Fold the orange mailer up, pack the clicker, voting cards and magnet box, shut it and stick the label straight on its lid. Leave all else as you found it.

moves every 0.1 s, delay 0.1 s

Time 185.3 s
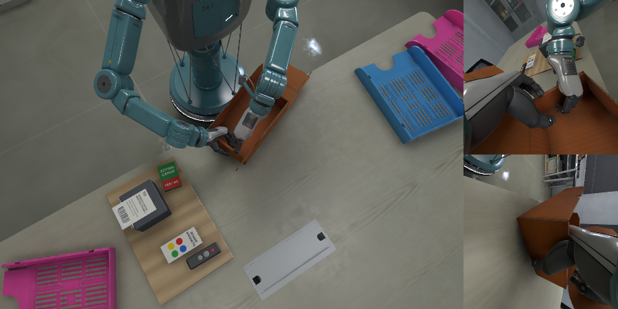C570 R502741341547577457561507579005t515538623i520558624m505557623e410702382 L511718346490599504546501589054t515486625i521421625m502412628e547667434

L500496503m501507498
Lm501505498
hold
Rt502509497i500495499
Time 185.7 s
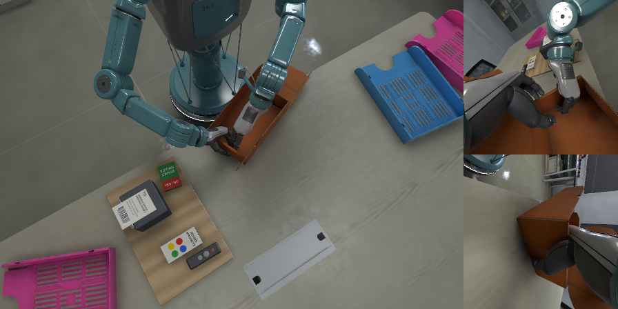C570 R502741341547577456561507579005t515538623i521558624m505557623e410702382 L511716348491599504546501589050t515486625i521421625m504420626e549666435

R501504501497499502500t500503499i500498500m500499500
R501504501495499504500t500499500i500501500m500501500
R501504500496500503500t500499500i500502500m500502500
Rt500499500i500503500m500503500
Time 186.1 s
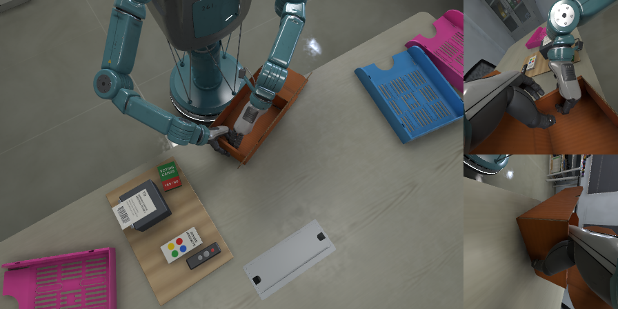C570 R502741341544576453560513579007t515536623i521559624m505558624e410702382 L511716348490599504546501589050t515486625i521421625m504421625e549666435

R500502500t500498500i500504500m500503500
R500500500t500493500i500508501m500506501
R500498500t500488500i500513501m500508501
R500497499t500487500i501514501m500507501
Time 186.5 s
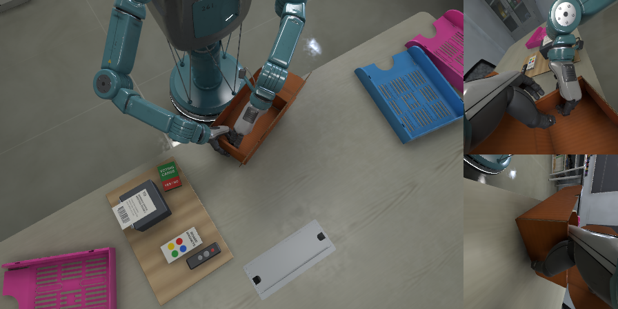C570 R502741341544576453560514579018t515531624i521564624m505563624e410702382 L511716348490599504546501589050t515486625i521421625m504421625e549666435

R500497499t500491501i501509501m500505501
R500499500t500498501i500500501
Ri500495500
Rt500502500
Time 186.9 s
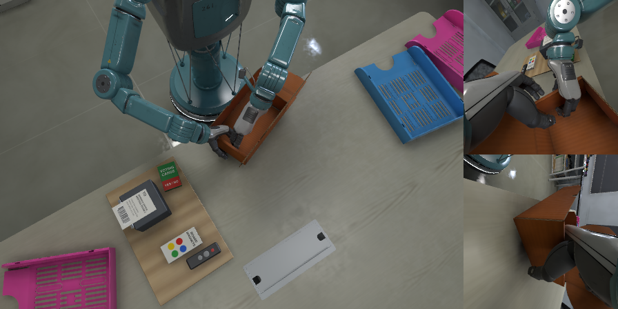C570 R502740341544576453560514579035t515521624i521574626m505570625e410701382 L511716348490599504546501589050t515486625i521421625m504421625e549666435

hold
Rt500501500
Rt500505500i500496500m499495500 L503500506500500499500t500506500i500494500m500494500
L507498517498501498500t500511500i500489500m500488500e536490508
